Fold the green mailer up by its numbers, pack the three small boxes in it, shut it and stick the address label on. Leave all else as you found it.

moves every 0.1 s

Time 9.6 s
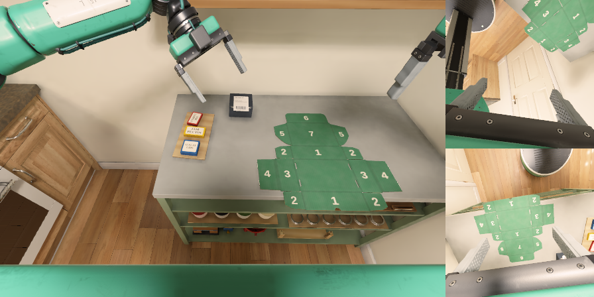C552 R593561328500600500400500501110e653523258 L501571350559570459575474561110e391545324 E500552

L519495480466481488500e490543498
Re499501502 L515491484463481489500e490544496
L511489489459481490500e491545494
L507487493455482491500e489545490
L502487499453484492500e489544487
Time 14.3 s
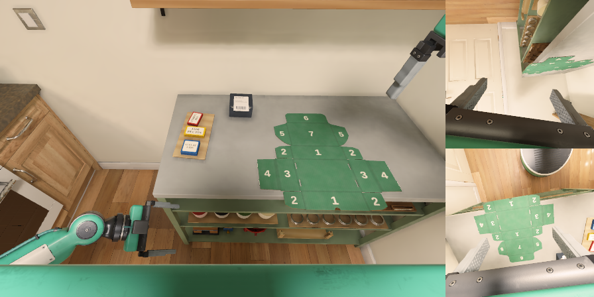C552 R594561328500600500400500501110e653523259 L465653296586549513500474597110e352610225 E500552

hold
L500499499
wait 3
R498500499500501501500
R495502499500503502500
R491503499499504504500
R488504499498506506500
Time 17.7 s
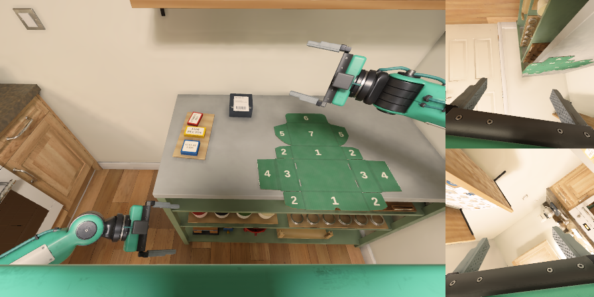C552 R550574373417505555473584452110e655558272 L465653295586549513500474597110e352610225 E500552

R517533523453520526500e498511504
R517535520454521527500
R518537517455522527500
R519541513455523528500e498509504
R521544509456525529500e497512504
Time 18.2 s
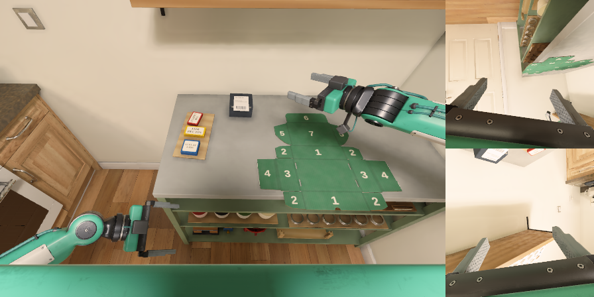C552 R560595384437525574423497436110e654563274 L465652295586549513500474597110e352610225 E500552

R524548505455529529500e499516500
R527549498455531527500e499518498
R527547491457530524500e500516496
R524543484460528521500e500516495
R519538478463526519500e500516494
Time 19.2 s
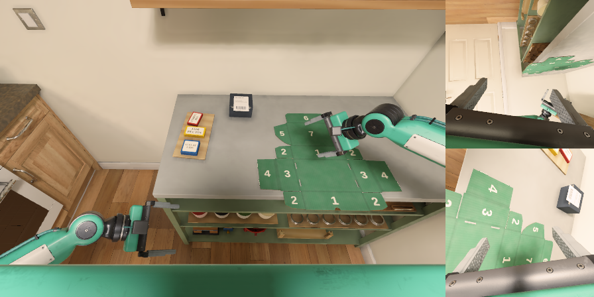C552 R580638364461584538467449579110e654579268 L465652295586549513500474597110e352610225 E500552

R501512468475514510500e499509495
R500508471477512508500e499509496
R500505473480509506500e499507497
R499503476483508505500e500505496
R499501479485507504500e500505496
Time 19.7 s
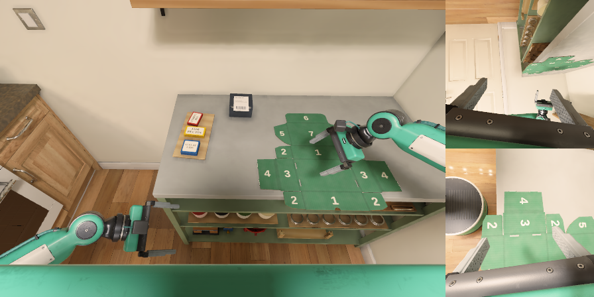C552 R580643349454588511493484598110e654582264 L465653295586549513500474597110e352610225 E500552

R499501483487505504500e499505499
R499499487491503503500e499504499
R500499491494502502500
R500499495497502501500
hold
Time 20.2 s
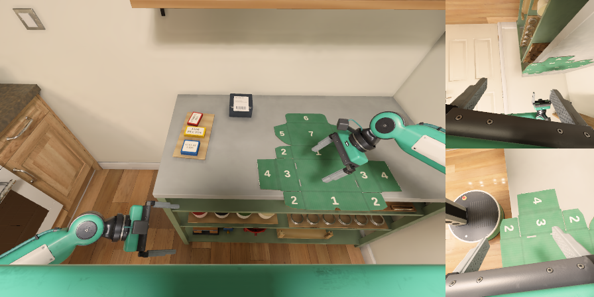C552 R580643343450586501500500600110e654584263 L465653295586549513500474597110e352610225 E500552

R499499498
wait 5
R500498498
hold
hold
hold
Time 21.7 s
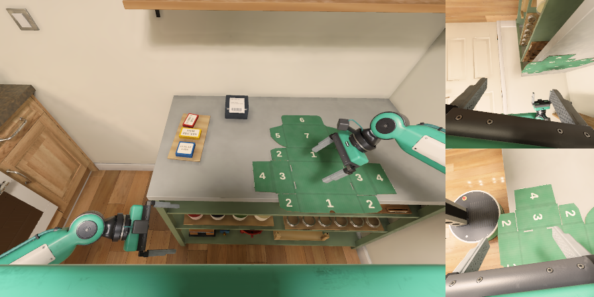C552 R581642343450587501501499600110e656584264 L466653296587548513500474597110e354610226 E500552

B523451498
B526447498
B528444498
B527445498
B526445498
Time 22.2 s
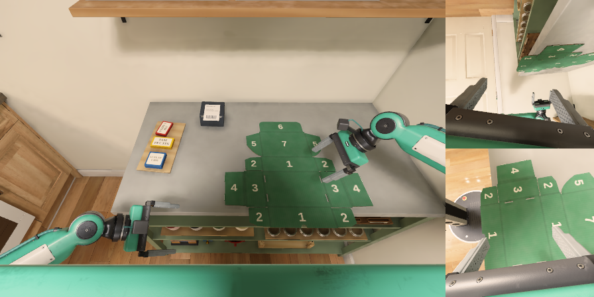C552 R580643343450587501501500600110e654583263 L465653296586549513500474597110e352610225 E500552

B524450498
R499499498 B521456498
B517464498
B512474499
B508484499
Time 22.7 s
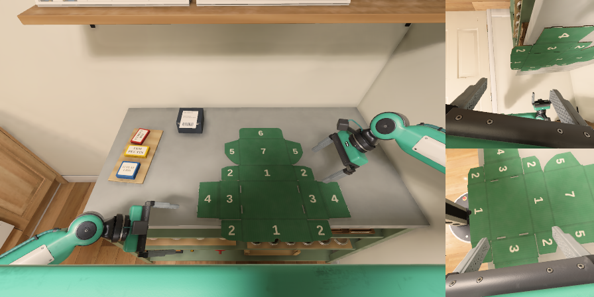C552 R579643342450586500501500600110e653583262 L465652295586549513500474597110e350610224 E500552

hold
hold
hold
hold
hold
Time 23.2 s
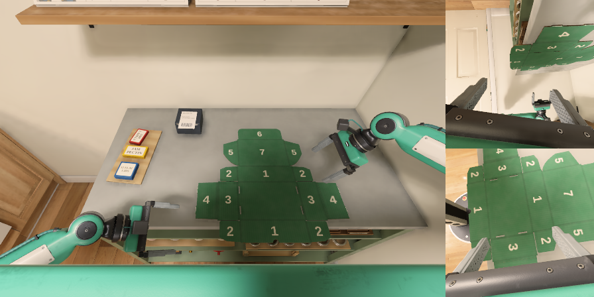C552 R580642343450587501501500600110e655583263 L466653296587548513500474597110e353610225 E500552

hold
hold
hold
R489516502500500500493 L501504497504500499495
R479533506500500500486 L504508497508501499489
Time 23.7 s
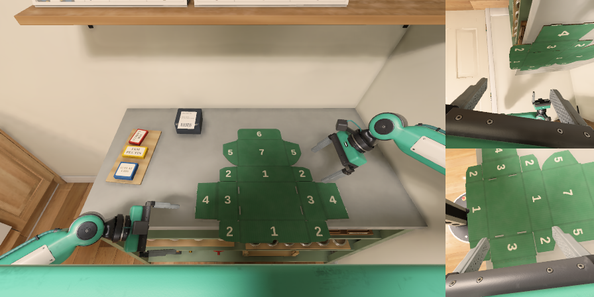C552 R578646343450586500501500600109e653586264 L466653295587548514500472596105e353610224 E500552

R475539508 L505509497509501499500
R476538508500501500493 L504509497509500499495
R476539507 L504510496509501499500
R477537507501500500493 L505509495509501499495
R476537507 L505509496509500499500
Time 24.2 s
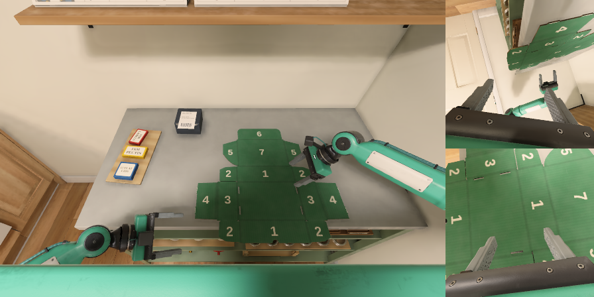C552 R565668348449586500501500600082e644601273 L469659294588543520501456590089e356614219 E500552

R477537507 L504509496509500499494
R483533505 L504509496509501499500
R490526502 L505509496509501500495
R496521501e492508505 L505509496509501500500
R497518499500501499497 L505509496509501499495
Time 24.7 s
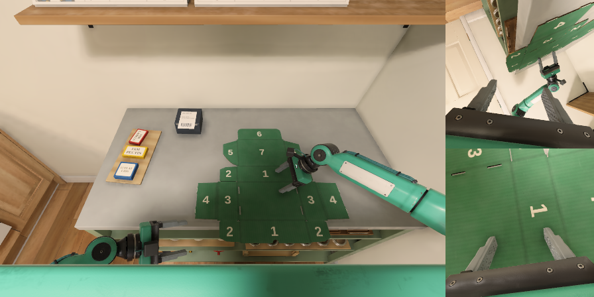C552 R557685350449586500500500600082e636610277 L471664292589538526502441581078e361619213 E500552

R488509500500501500497 L505509497509501499500
R475506499 L504510497509501499494
R467506499501500500500 L504510498509500499500
R466505499 L504510498509500499495
R466505499 L504509497509501499500
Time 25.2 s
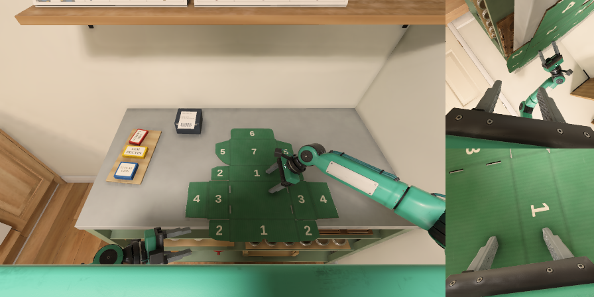C552 R546686351450587500501501600079e630614282 L474670291590531531501427569062e369625206 E500552

R466505497 L504509496509501499495
R465505498 L505509497509501499500
R466505498 L505509497508501499495
R467505498e482509510 L504510497508501499500
R467505498e482508510 L504510498508500499500
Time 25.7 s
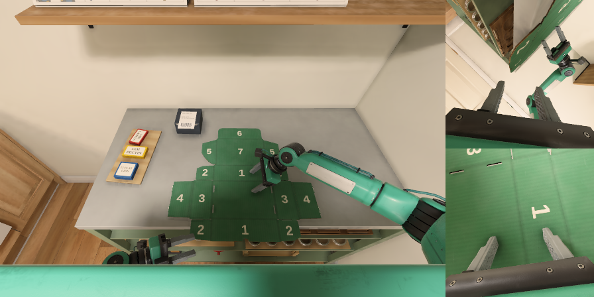C552 R529686351450587500501501600079e621619288 L477675289591523533501417556052e379630198 E500552

R466505499 L503514500506500500500
R466505499 L502519502504500500500
R467505498 L500522504
R468505498 L500522505500500500497
R479505498 L499514503500500500497
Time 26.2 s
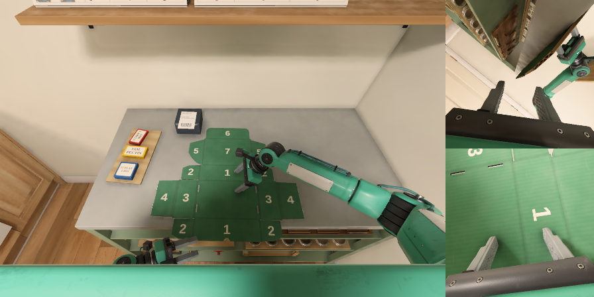C552 R513686352450587500501500600079e610623294 L478686291592520535500413550049e389636197 E500552

L499505501
hold
hold
hold
hold
L494500510
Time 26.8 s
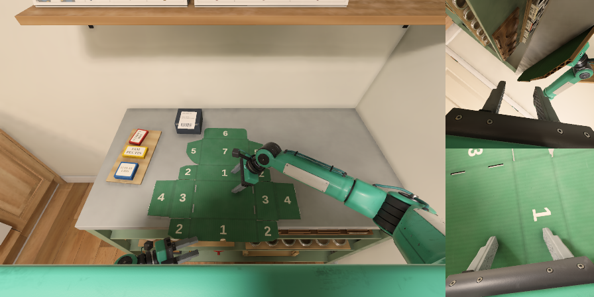C552 R511686351450586500501500600079e610624294 L478687291591521535500413550049e389637197 E500552

L488500521
L486500525
L487497523499500500487
L492486513492500501500
L498476504485499501500
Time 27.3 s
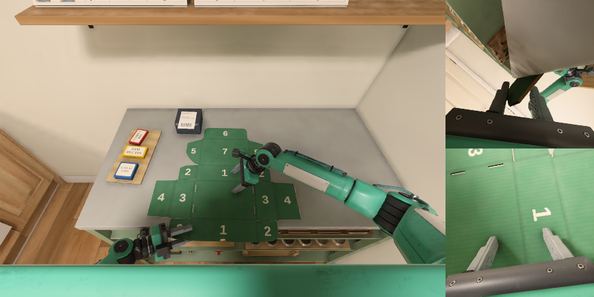C552 R511686351450586500501500600079e610624294 L472685302591523534501416555036e384637206 E500552

L501478505482498501500
L502484509481498502500
L502488513482499502500
L503489515482499502500
L504489517482498502497
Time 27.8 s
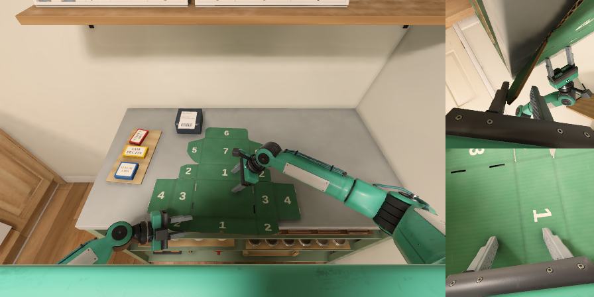C552 R511686352450586500501500600078e610624294 L472677307589537525502440580037e369630223 E500552

R500506497 L504490519482498502500
L505491520482499503500
L504493522481499504500
L505497521482499505500
L506501520483499506500
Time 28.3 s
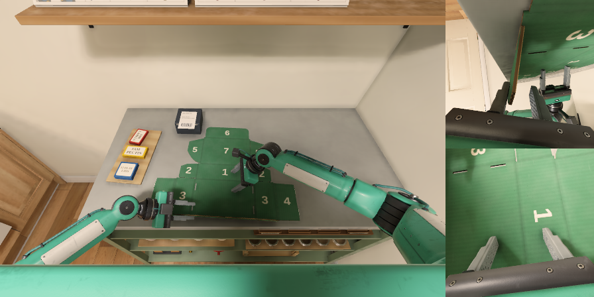C552 R511686352450586501501500600078e610624294 L474674317585551512503471596035e367629242 E500552

L506504520483499507500
R500505496500500500503 L506507521483499507500
L505512522483499506500
L504515521484499504500
R500505496 L502511514491500502500
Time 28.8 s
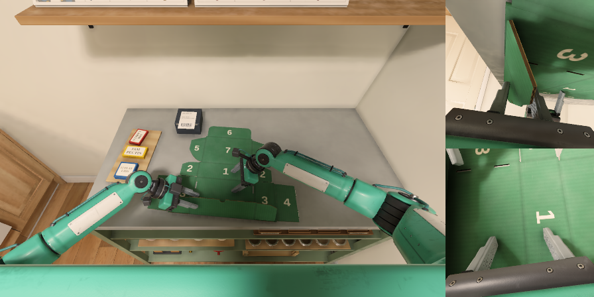C552 R511686352449586500501500600080e610624294 L475678328579561494503505600034e374632259 E500552

R501501496 L501505502498500501491
R507483495 L501498486502500501500
R514464496499501500500e518484502 L500494473505499502490
R519459500494503502497 L500493465506500503489
R522467500489505503500 L501493466505500502481
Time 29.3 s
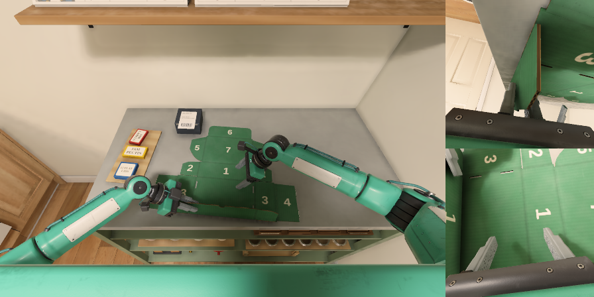C552 R516675351449586498504504600078e616619293 L475676319577564496503503600015e370630254 E500552

R523473501486507504500 L501494479503500501500
R522476502484507505500 L500497493
R523477502483507505500 L500491499
R523477502484508505496 L500483500
R523477501484508504500 L500480499
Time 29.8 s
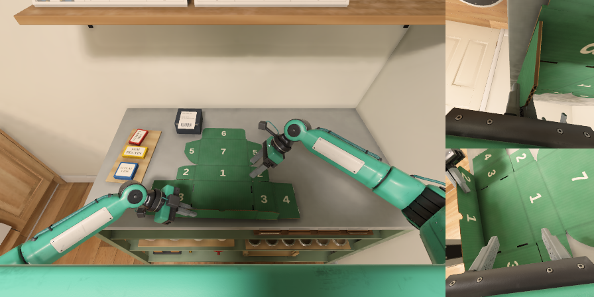C552 R528661352440578482516534593074e623613292 L475671314576565497503500600003e367628251 E500552

R523476500484507504500 L500479498
R523477501484508505500 L500479498
R522477501484508505497 L500480499
R522478501484507504500 L500480499
R521480503484507504500 L500479499
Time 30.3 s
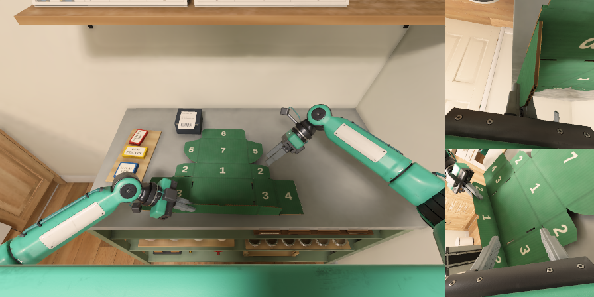C552 R541648353430565469525562575071e628609290 L475660314576565498503500600003e365625253 E500552

R518486505484508505500 L500479499
R515493507484508505500 L500480499
R511502510484507505500 L501480499
R507508514484507505500 L500480499
R503515518484508504500 L500479499
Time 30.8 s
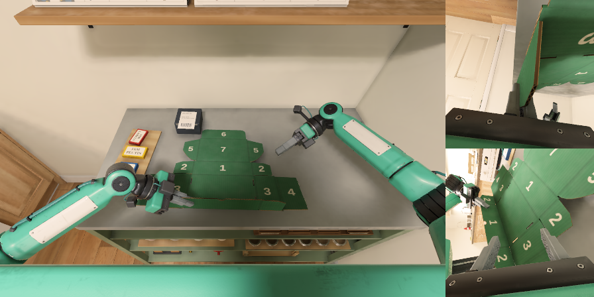C552 R548647358420547463527584548071e625610292 L475649314576565497503500600003e363622256 E500552

R501521520484508504500 L500479499
R500524519484508504500 L500480498
R500524519484508504500 L500480498
R500524520485508504500 L500479499
R500522519486507504500 L500481499
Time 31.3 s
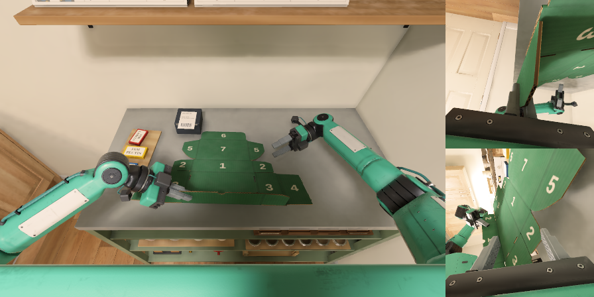C552 R549660370411528464524596515071e609616301 L475638314576565497503500600003e361619259 E500552

R500513511492504502500 L500488499
R499504502497502500500
R500499498
hold
R501499499501500500500
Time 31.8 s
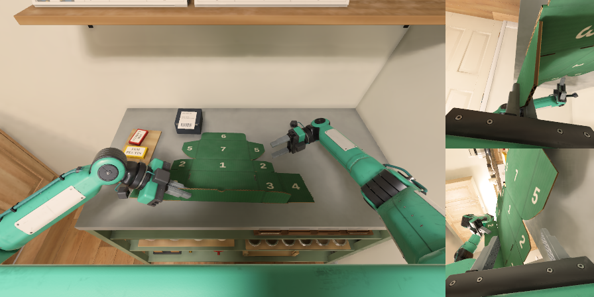C552 R549663373409523466523597506071e604616305 L475635314576565497503500600003e361618260 E500552

R500499499
hold
hold
L501500499
hold
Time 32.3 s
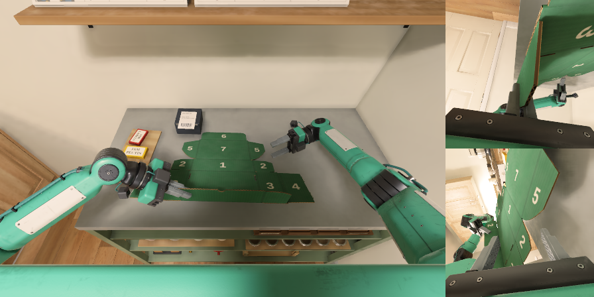C552 R549663373409523466522597506071e604616304 L476635314576565497503500600003e361619260 E500552

L500499499
hold
R492505495500500500497
R478515489
R467517485500500500496e492512495
R462510484e496511493 Le499498503
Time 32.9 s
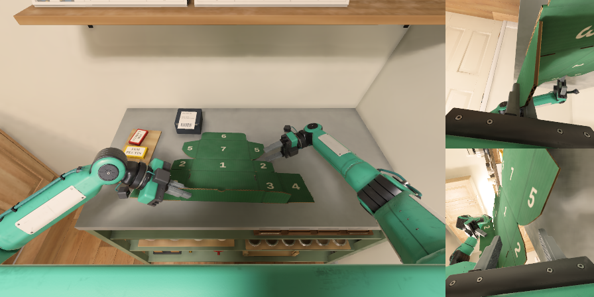C552 R541668369409523466522597506064e602620302 L475635314576565497503500600003e361619260 E500552

R462504483500500500496
R463502484
R472496489500500500485
R487487496
R498482501500500500485
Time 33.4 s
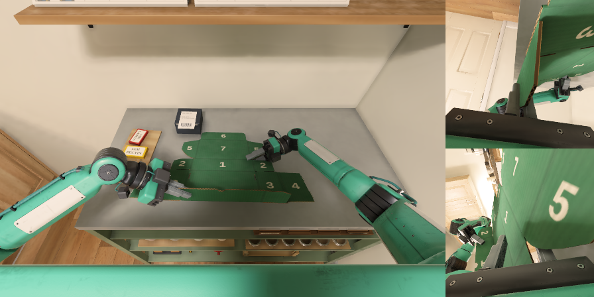C552 R525667363409523466523597506045e602624298 L476635314576565498503500600003e361618261 E500552

R501480502
R501483501
R500491500
hold
R499499499500500500469
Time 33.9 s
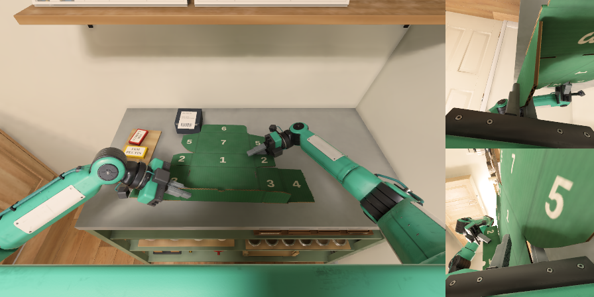C552 R525661364409523466523597506031e604622299 L475635314576564497503500600003e361618261 E500552

hold
hold
hold
R499500498503500499500 L501500499
R499501499509499499500 L500506499
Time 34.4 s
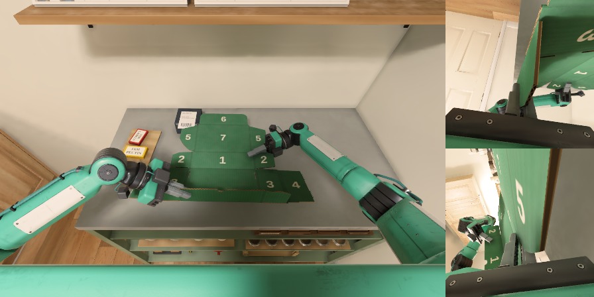C552 R525661365409522466521598506007e604622299 L475635314576564497503501600003e361618260 E500552

R500501499516497499500 L499512500
R500502499519496500500 L498514500
R500502499519496500500 L498514500
R501502499519496499500 L497515500
R502502498519495499500 L498515499
